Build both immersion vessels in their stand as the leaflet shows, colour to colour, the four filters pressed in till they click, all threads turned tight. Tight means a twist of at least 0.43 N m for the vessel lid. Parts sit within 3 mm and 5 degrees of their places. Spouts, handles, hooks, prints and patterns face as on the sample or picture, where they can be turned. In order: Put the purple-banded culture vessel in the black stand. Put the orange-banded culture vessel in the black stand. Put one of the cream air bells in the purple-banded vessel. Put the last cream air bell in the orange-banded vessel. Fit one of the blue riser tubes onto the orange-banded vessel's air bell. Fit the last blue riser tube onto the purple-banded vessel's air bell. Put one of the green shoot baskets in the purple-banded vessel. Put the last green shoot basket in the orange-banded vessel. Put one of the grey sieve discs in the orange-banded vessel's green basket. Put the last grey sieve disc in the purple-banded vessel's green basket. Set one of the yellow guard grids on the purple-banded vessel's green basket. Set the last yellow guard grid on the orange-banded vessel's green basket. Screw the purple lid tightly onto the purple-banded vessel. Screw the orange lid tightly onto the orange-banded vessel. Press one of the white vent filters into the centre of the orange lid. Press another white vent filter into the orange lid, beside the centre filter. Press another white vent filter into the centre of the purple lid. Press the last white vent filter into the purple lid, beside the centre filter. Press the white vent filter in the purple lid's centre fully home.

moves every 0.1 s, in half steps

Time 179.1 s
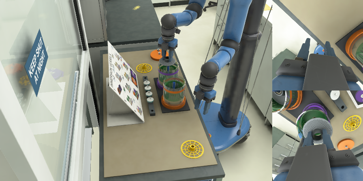C540 R532713566500600501415500552030e576672630 L568742491491599487435504576044e616695565

R511516476498492501500
R504510492
hold
hold
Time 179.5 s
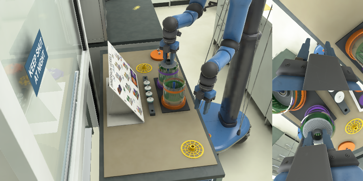C540 R534716563499600500413500549030e577671629 L568742491491599487436504576044e616695565

hold
R500514500
R498528501
R500536503
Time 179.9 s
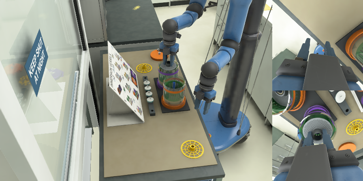C540 R534720563499600500413500549030e577671629 L569742491491599487435504576044e616695565

R501538502
R501532502
R500522500
R500518500
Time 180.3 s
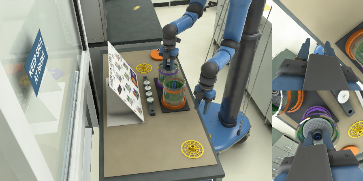C540 R534726563499600500413500549030e578672630 L568742491491599487435504576044e616695565

R500522500
R500530500
R500532500
R501528502
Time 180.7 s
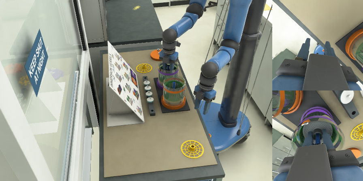C540 R534733563500600500413500549030e578672630 L568742491491599487435504576044e616695565

R501522502
R501520502
R500518500
R500518500
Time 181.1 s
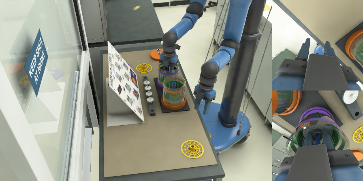C540 R534737563500600500413500549030e578672630 L568742491491599487435504576044e616695565

R500516500
R500512500
R500508500
hold
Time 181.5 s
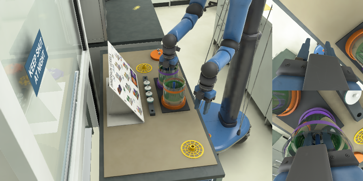C540 R534740563499600500413500549030e578672630 L568742491491599487435504576044e616695565

hold
R500500500500500500514
hold
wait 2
R500498500
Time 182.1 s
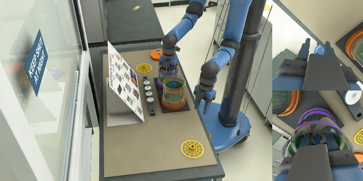C540 R534740563500600500413500549044e578671630 L568742491491599487435504576044e616695565

R500486500
R501470502
R500446500
R500428500
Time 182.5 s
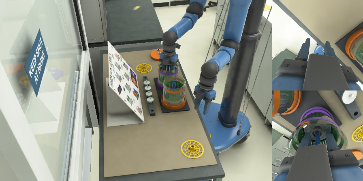C540 R534733563499600500413500549044e578672630 L568742491491599487435504576044e616695565

R500418500
R500420503
R493434511502502499500
R483452521502506499500
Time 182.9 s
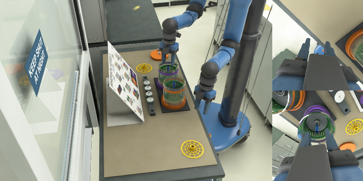C540 R533716564500600500413500549044e577671630 L569742491491599487435504576044e616695565

R465468543500514500500
R448482567500520500500
R440500581502522499500
R438516583500522500500
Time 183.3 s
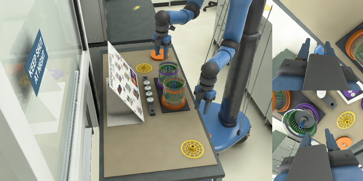C540 R523712577500600500421500561044e573674636 L569742491491599487436504576044e616695565

R441532580500522500500
R445542575500520500500
R446552571500520500500
R450562566500520500500
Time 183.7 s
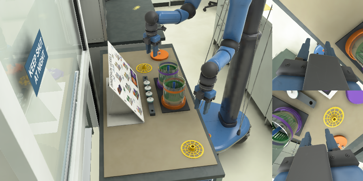C540 R510721594500600499431501573044e570677646 L568742491491599487435504576044e616695565

R453572560501520502500
R460576555501520502500
R468576543500520500500
R477572532500518500500
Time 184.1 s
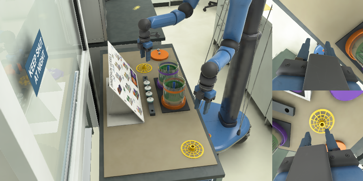C540 R502738607501600500444501583044e567678651 L568742491491599487435504576044e616695565

R487554518501512502500
R493534508
R498516501498502501500
hold
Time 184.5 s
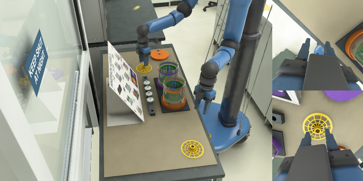C540 R500747609500600500449500586044e566678652 L568742491491599487435504576044e616695565

R500498500500500500500
R500498500
R500502500
R500510500
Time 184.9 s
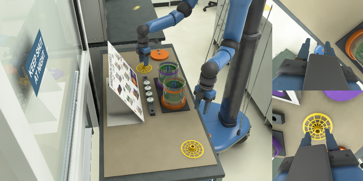C540 R500747609500600500449500586044e566678652 L568742491491599487435504576044e616695565

R500518500
R500524500
R501524502
R501520502
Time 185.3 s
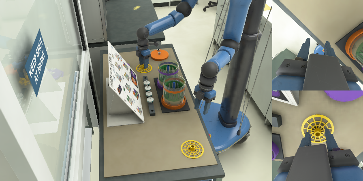C540 R499751609500600500449500586044e565677652 L568742491491599487435504576044e616695565

R500514500
R500508500
R500504500
hold
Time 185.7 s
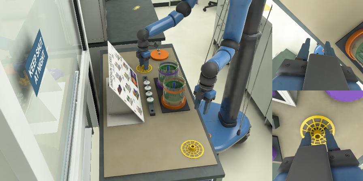C540 R500755609500600500449500586044e565677651 L568742491491599487435504576044e616695565

R500500500
R500500500500500500460
R502500499500500500460
R502500499500500500460
R500500500
R500500500500500500460
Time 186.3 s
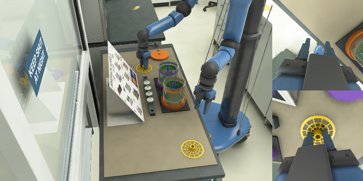C540 R500755609500600500449500586025e565677651 L568742491491599487435504576044e616695565

R500498500
hold
hold
R500498500
R500486500
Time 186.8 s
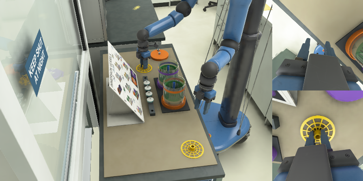C540 R500755609500600500449500586020e565677651 L568742491491599487435504576044e616695565

R500468500
R503440498500496500500
R507416492500492500500
R512404483500488500500
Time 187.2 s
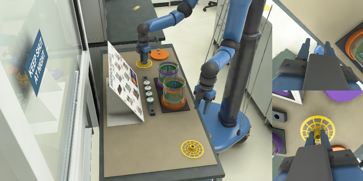C540 R500742608500600500446500584020e567678652 L568742491491599487435504576044e616695565

R519402472502484499500
R529406456502482499500
R536416443502480499500
R545432431500480500500
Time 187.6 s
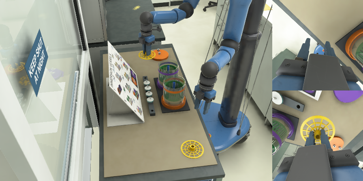C540 R506722599500600500435500576020e568677647 L568742491491599487435504576044e616695565

R551446423500480500500
R556460417499480498500
R558474413499480498500
R560486411500480500500
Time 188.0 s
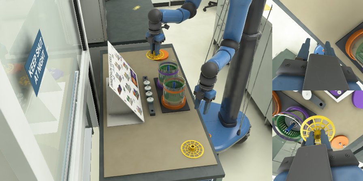C540 R516713583500600500425500567020e571673637 L568742491491599487435504576044e616695565

R558494413500480500500
R555504418499478498500
R548512429499480498500
R531518452498486501500
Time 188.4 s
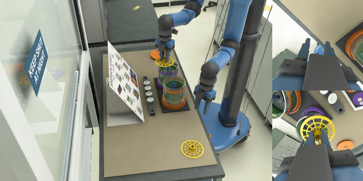C540 R530713562501600501415500552020e574668627 L568742491491599487435504576044e616695565

R515518478498490501500
R507512492
hold
hold
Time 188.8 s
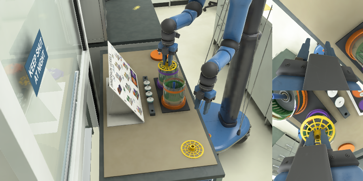C540 R532716559500600500412500548020e575667626 L568742491491599487436504576044e616695565

hold
R502498506
R506498511
R507502515
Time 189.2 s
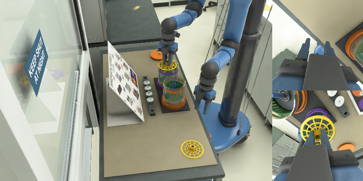C540 R532716560500600500413500548020e576668627 L568742491491599487435504576044e616695565

R508504517
R506504513
R503506508
R501510502
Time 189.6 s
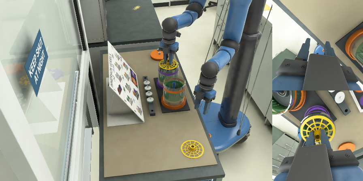C540 R534717563500600500413500548020e577671629 L568742491491599487435504576044e616695565

R500512500
R500514500
R500518500
R501522502
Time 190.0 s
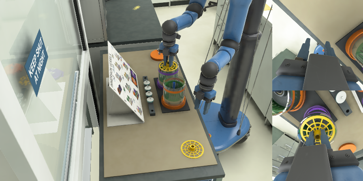C540 R534721563500600500413500548020e577671629 L568742491491599487435504576044e616695565

R501524502
R500522500
R500516500
R500512500
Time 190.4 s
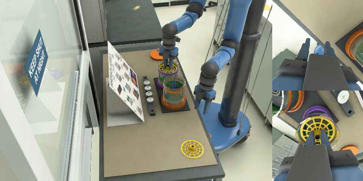C540 R534725563500600500413500548020e577671630 L568742491491599487435504576044e616695565

R501506502
R501502502
hold
hold
R500500500500500500513
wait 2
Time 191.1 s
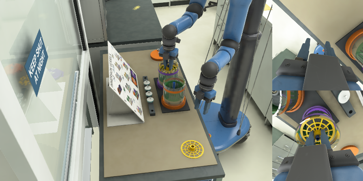C540 R534726563500600500413500548020e577672630 L568742491491599487435504576044e616695565

hold
hold
hold
R500496500 L499500498
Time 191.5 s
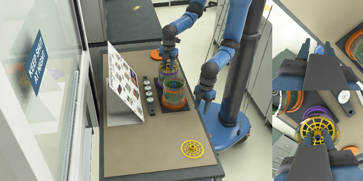C540 R534726563500600500413500548033e578672630 L568742491491599487435504576044e616695565

R500484500 L496500488
R500470500 L490502472500496500500
R500456500 L482504445498490501500
R497444502500502500500 L473506424500484503500
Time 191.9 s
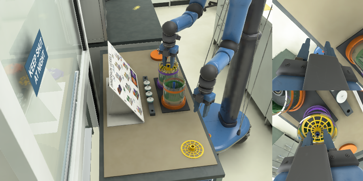C540 R534720563500600500413500548033e577671629 L566743484491599487433504574044e613694560

R478444515498506501500 L467506411500480503500
R458450528498512504500 L465506402498476504500
R438450541498518507500 L465506398498476504500
R426448551496522508500 L464506401498476504500
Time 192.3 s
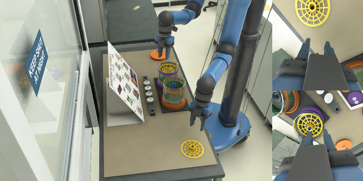C540 R525708569497600498417498556033e574671631 L558745463491598485421502561044e603687541

R421448555493522508500 L466504409498478504500
R420450556493522508500 L472504420498480504500
R420452556493520508500 L479502442498486504500
R422454557495520507500 L487500464497494502500
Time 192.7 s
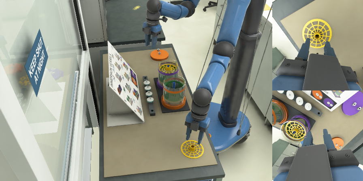C540 R507697581490599494428497569033e566670637 L552746446491598483413500549044e595677525

R422452557495520507500 L495500484498498501500
R420452556495520507500
R420454556495520507500
R420452556495520507500
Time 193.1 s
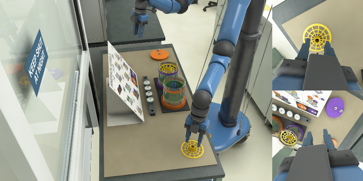C540 R490687594484598492440497580033e556665641 L551746444490598483413500548044e594675523

R420452556494520505500
R421452555494518505500
R426454551494518505500
R435458547495516504500
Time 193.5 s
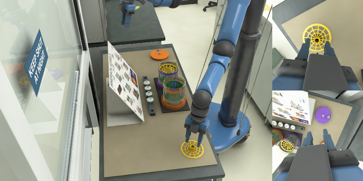C540 R472676606480597490452499588033e546657646 L551746444490598483413500549044e594675523

R453470535497510502500
R472480520
R487490510
hold
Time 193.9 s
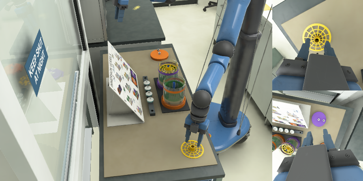C540 R465671612478597489456500590033e541652648 L551746444490598483413500549044e594675523

hold
R502500499500502500500
hold
hold
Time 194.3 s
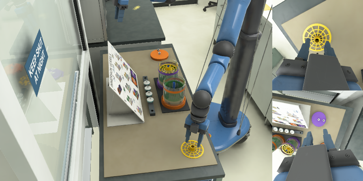C540 R465671612478597490457500590033e541653648 L551746444490598483413500549044e594675523

L499510498
L499520496
L499526496
L500528497
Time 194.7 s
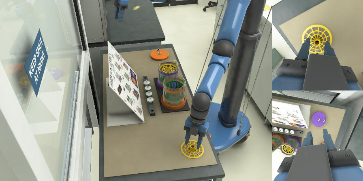C540 R465671612478597490457500590033e541653648 L551750443490598483413500549044e593673522

L500524500
L500514500
L500508500
L501506502
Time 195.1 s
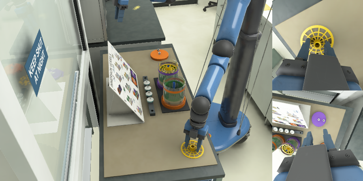C540 R465671612478597490457500590033e541653648 L551754443490598483413500549044e593672520

hold
hold
L500500500500500500460
L500500500500500500460
L500498500500500500460
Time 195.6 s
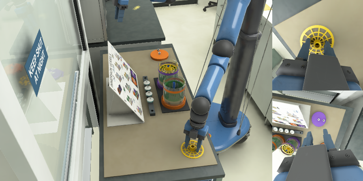C540 R465671612478597490457500590033e541653648 L551754443490598483413500549036e593672520

hold
L501500502500500500471
L501500502
L501498502
L500486500
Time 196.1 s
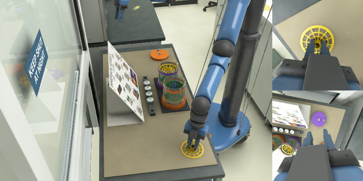C540 R465671612478597490457500590033e541653648 L551754443490598483413500549021e593672520

L497468505
L487446518500506500500
L476430537500510500500
L468424556500514500500
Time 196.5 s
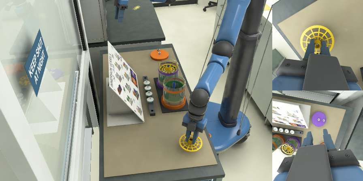C540 R465671612478597490457500590033e541653648 L548743447489598483415500552021e594677526

L464424567502516499500
L463430576502516499500
L464436580502516499500
L468442585502516499500
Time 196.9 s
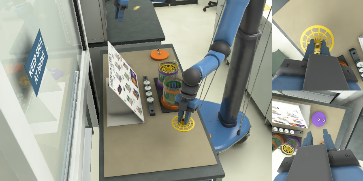C540 R465671612478597490457500590033e541653648 L540728464488598484421501562021e594683536

L470446591500516500500
L474452595500516500500
L477456600502518499500
L481464602503518500500
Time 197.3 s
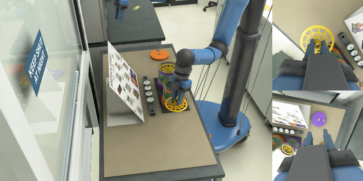C540 R465671612478597490457500590033e541653648 L535716484487598485430501571021e595687546

L485472604503516500500
L491480607500516500500
L495488609500518500500
L501502601500518500500
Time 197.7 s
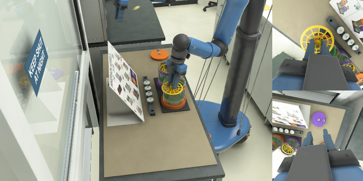C540 R465671612478597490457500590033e541653648 L533712508485598487440501580021e599691557

L506512587501518502500
L507518561503514500500
L505518532502508499500
L502512512
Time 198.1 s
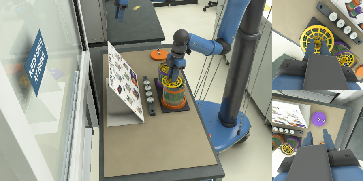C540 R465671612478597490457500590033e541653648 L534715522483598489448500585021e605693564

hold
L500502500
hold
hold
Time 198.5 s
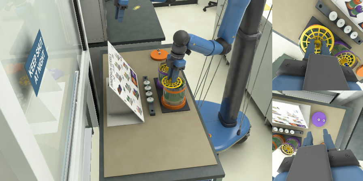C540 R465672612478597490457500590033e541653648 L534716522483598490448500586021e606693564

L505498503
L511498507
L512500508
L512502508
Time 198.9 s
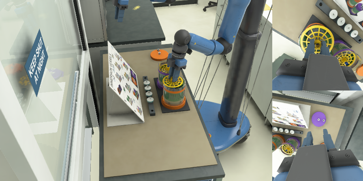C540 R465671612478597490457500590033e541653648 L536716523483598489448500586021e607694565

L511504507
L508506504
L504510502
L501512502500500503500
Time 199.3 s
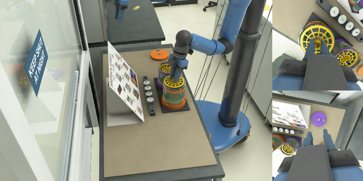C540 R465671612478597490457500590033e541653648 L537717524483598489448500585021e609694567

L500514500
L500516500500500500500
L502522499
L502526499
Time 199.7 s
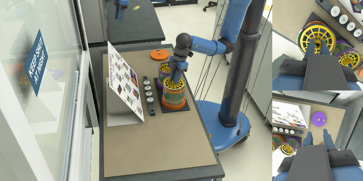C540 R465671612478597490457500590033e541653648 L537721524483598489448500586021e611694568

L502522499
L502516499
L502510499
L500506500
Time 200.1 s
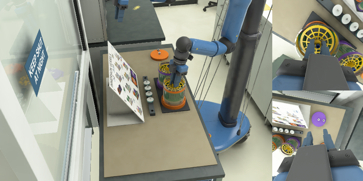C540 R465671612478597490457500590033e541653648 L538725524483598489448500586021e613695568

hold
L500502500
hold
hold
L500502500500500500513
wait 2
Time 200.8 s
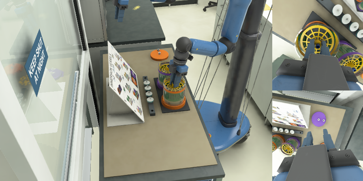C540 R465671612478597490457500590033e541653648 L537726524483598490448500586021e613695568

hold
hold
hold
L501492502
